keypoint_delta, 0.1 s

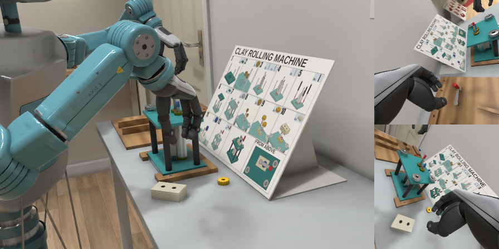R -33 250 748, 0 100 1, 67 0 74, 26, tips 16 28 123, 23 69 125, 7 70 124. L -66 200 1255, -1 100 0, -91 -1 42, 25, tips 15 -27 125, 24 -67 125, 7 -67 125. Base. Camera 393, -2 29 96, 100 8 0

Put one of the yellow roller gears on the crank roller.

R528511519502500488500500512t499494501i500503500m500502501 L500500500496501502505501498t500500500i500500500m500500500
